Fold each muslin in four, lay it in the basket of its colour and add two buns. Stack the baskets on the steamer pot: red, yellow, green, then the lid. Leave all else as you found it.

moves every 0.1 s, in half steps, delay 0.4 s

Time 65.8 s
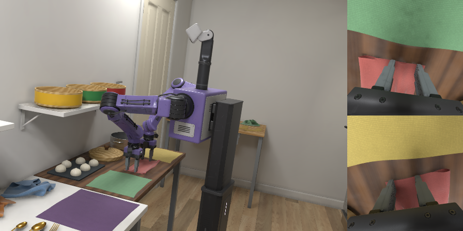C510 R474660737500600500595500470042e513544779 L458660684500600500405500530042e433558619

hold
R499482501 L501482501499500501504
R501464504500500500503 L503466503499498501500e499482496
R506450519 L508456512500490500500
R517452533e546468531 L510460518500478500500
R523462549e553476535 L514472522500466500500
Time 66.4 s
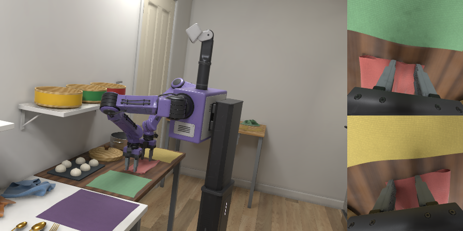C510 R474660737500600500595500470042e513544779 L457660685500600500405500530040e433557619

R527474559e557484537 L513482523500458500500
R528480564e558488534 L513490523500456500500
R528482564e563490535 L516494524500454500500
R529482562 L516494524500454500500
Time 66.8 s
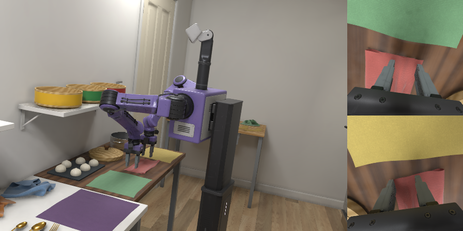C510 R475653740500600500595500470042e517539782 L458654686500600500403500525044e433554619

R531482564 L516494524500454500500
R531482564 L516494526500454500500
R531482564 L517496525500454500500e505498530
R529482565 L517496525500456500500e504498526
